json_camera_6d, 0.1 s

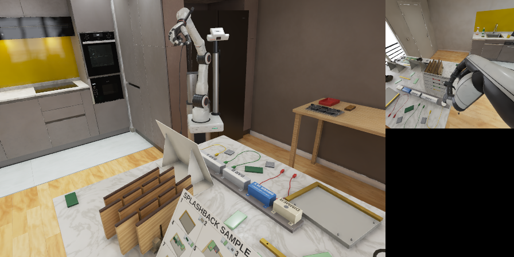R -52 -533 1519, 42 89 -16, -79 27 -55, 0, tips 25 50 154, 26 80 156, 9 64 89, -14 61 79, -31 59 72. Base. Camera 795, -4 -92 -40
{"arm": {"position": [-0.052, -0.533, 1.519], "rotation": [0.449, -0.361, -0.817, -0.788, 0.270, -0.553], "gripper": 0.000, "thumb": [0.025, 0.050, 0.154], "index": [0.026, 0.080, 0.156], "middle": [0.009, 0.064, 0.089], "ring": [-0.014, 0.061, 0.079], "little": [-0.031, 0.059, 0.072]}, "base": [0.000, 0.000, 0.000]}

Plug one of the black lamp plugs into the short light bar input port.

{"arm": {"position": [-0.053, -0.532, 1.518], "rotation": [0.449, -0.361, -0.818, -0.788, 0.272, -0.552], "gripper": 0.000, "thumb": [0.028, 0.072, 0.143], "index": [0.030, 0.060, 0.144], "middle": [0.009, 0.064, 0.089], "ring": [-0.015, 0.061, 0.080], "little": [-0.031, 0.059, 0.073]}, "base": [-0.007, 0.031, -0.017]}
